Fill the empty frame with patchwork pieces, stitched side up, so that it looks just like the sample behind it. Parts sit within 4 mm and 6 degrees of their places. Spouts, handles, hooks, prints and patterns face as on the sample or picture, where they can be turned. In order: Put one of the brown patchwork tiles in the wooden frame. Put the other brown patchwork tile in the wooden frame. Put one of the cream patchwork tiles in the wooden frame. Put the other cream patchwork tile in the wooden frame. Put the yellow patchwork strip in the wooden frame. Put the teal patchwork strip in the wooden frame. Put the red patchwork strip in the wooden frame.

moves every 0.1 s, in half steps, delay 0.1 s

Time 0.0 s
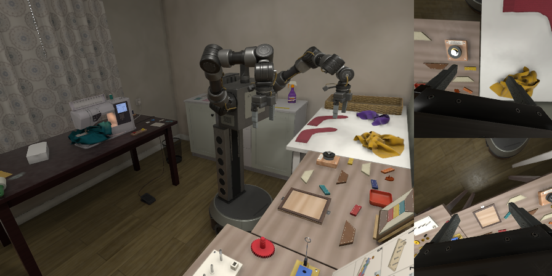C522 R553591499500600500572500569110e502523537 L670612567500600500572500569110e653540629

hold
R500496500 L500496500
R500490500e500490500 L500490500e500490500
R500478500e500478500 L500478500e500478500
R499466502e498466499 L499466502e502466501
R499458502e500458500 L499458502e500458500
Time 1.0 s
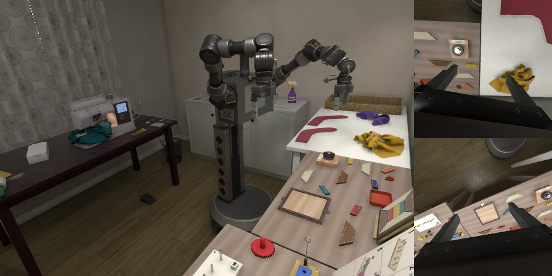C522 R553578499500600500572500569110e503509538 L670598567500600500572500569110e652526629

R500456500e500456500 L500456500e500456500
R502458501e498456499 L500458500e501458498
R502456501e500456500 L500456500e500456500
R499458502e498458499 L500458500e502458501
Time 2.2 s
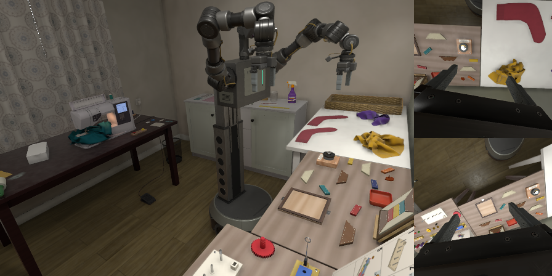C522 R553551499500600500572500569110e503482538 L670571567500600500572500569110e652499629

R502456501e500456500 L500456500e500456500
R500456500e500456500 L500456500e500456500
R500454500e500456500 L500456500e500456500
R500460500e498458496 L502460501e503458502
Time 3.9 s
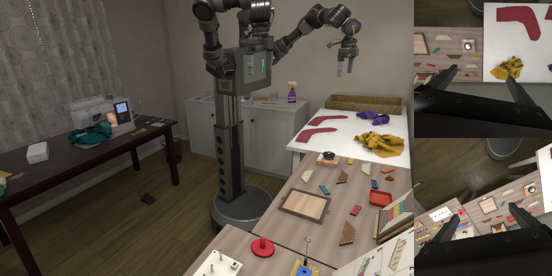C522 R546536498500600500575500566110e497468538 L666557561500600500576500566110e652485623

L497498498 B505500458
B505500452
R497500501 L498500499 B506500445
L498500499 B507500440
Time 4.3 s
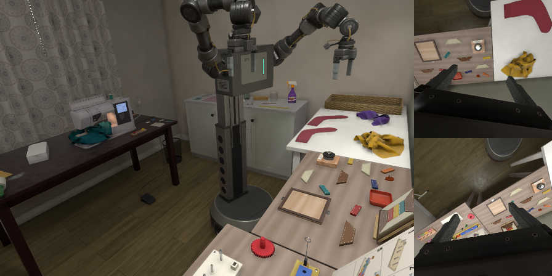C522 R525536498500600500584500555110e483468544 L653557543500600500584500555110e648485607

B507500435
B508499429
R497500501 B508499424
B509499421
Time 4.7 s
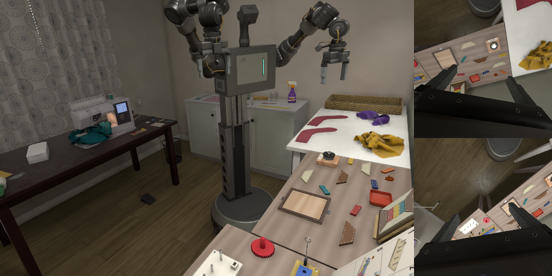C522 R495536502500600500593500536110e463468557 L629557520500600500593500536110e637485584

L496498501 B509499420
L498498502 B509499417
R500498502 B509499414
B510499414
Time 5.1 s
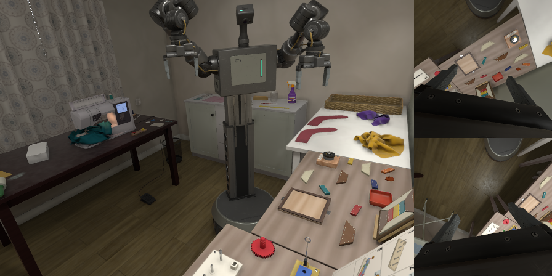C522 R461536516500600500599500513110e443468577 L596557501500600500599500513110e619485561

B510499413
B510499414
B509499417
B509499418
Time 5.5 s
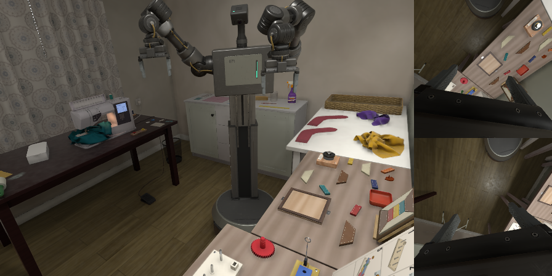C522 R431536538500600500599500488110e428468601 L557557489500600500599500488110e595485542

B508499421
B508499424
R503498501 B508499427
B508499433
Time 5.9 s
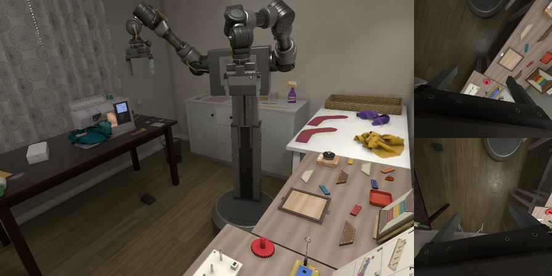C522 R409536564500600500594500466110e421468626 L521557488500600500594500466110e570485531

B507499438
B506499444
R503498498 L504498499 B505499449
B505499456
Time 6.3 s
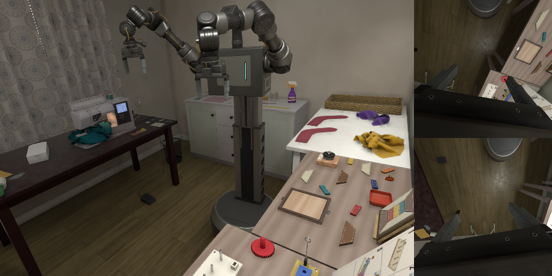C522 R397536585500600500587500450110e419468645 L495557492500600500587500450110e550485526

B504499464
B503500471
R503500497 L503502497 B502500478
L504500499 B501500486
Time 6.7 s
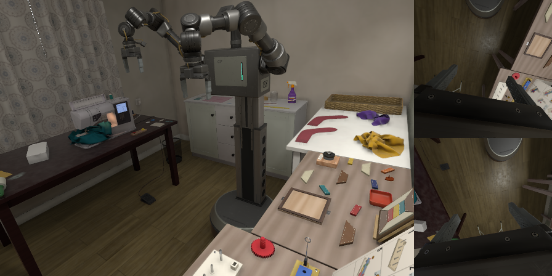C522 R392536598500600500582500443110e420468655 L481557496500600500582500443110e539485525

R503500497 L504500499
B503500503
B508500512
B515500523
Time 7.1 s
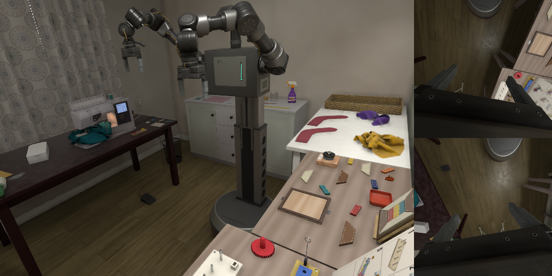C522 R392536597500600500582500443110e419468653 L481557496500600500582500443110e538485524

L499504493 B521500535
R497502489 L500504492 B527501545
B532501555
L505502493 B537502562
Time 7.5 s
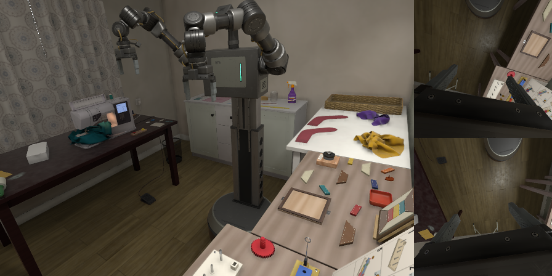C522 R391536570500600500588500453110e412468630 L492557480500600500588500452110e546485515

R505498496 B542503569
L505500496 B545503574
B549504578
B551504582
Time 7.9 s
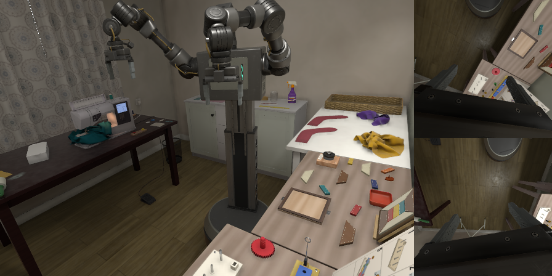C522 R399536523500600500596500472110e407468586 L516557456500600500596500472110e562485501

B553504585
R507498497 B553505584
B554505586
B552505582
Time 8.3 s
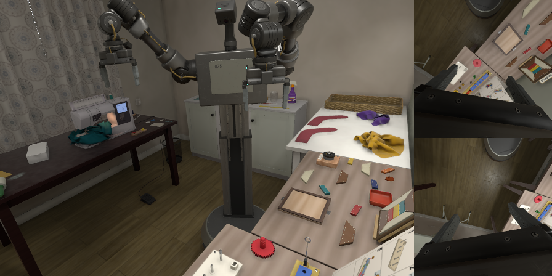C522 R421537470500600500600500497110e413468533 L551557434500600500600500496110e585485490

B550504578
B548504574
B545504570
B541503563
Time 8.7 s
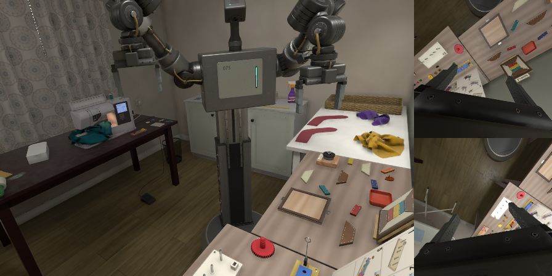C522 R452536429500600500598500519110e430467489 L586557423500600500598500519110e606485484

R498498504 B537503556
L500498504 B531502547
R495498506 B526502540
B519502528
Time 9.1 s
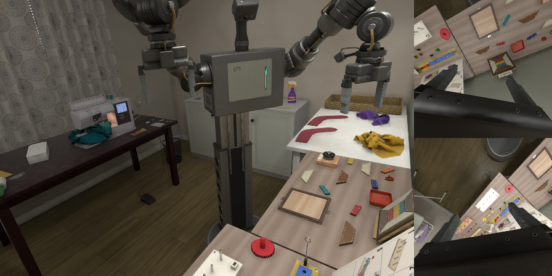C522 R477536405500600500594500533110e446468462 L611557419500600500594500533110e621485483

L493496505 B513501520
R495498507 B507501510
R493498507 L491496502
hold
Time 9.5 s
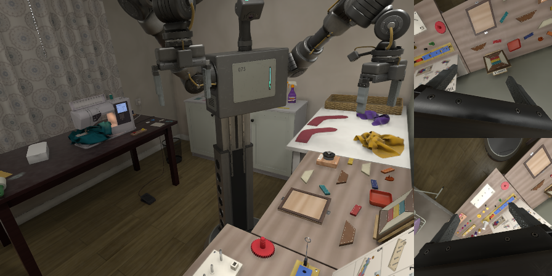C522 R483536400500600500593500536110e450468455 L616557419500600500593500536110e625485483

hold
hold
hold
hold
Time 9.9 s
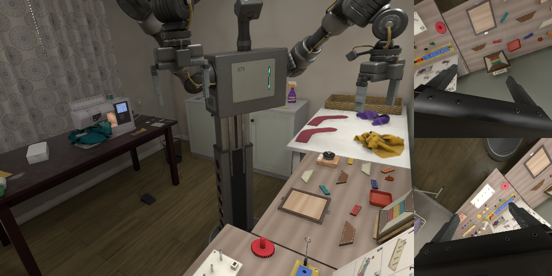C522 R483536401500600500593500537110e450468455 L616557419500600500593500536110e624485483

hold
hold
L499498504500500500460 B500500500
L503500513500504500460
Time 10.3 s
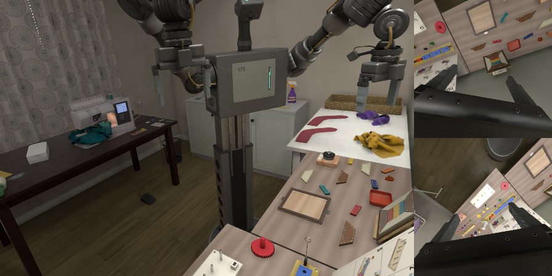C522 R483536401500600500593500537110e450468455 L616557419500600500593500536110e625485483

L511500525500508500460
L523502549500518500460
L532504576500526500463
L539510598500532500500
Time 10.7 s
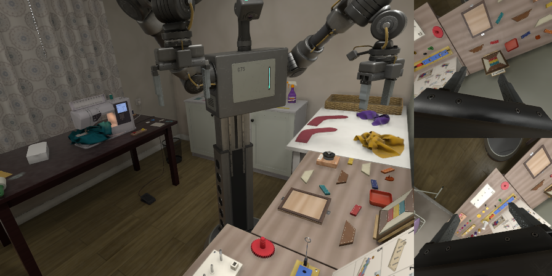C522 R483536400500600500593500537110e450468455 L620558428500600500597500526057e636482490

L545514609500536500500e602482582
L546522613502538502500e597490585
L543530611502538500500e588498581
L541540608502536500500e583510576
